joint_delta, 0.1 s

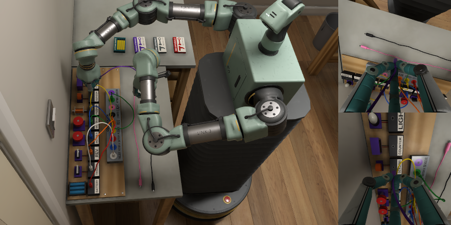R joints 88 15 -100 57 -118 99 42, 626 -129 110, -1 -5 -100, -87 50 -1, 1, tips 0 -12 147, 5 4 145, -5 4 146. L joints 69 6 -69 103 -159 139 173, 411 -52 148, -3 -6 -100, -71 71 -2, 0, tips 0 12 147, 5 -5 146, -4 -3 145. Torso joints 388. Base. Camera 534 718 1297, -16 -51 -85, -99 10 12

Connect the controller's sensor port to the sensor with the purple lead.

R479496503485500481495501t500516492i486490490m515489489 L500500500500500500500499t500486492i485511489m513509490 B500500500
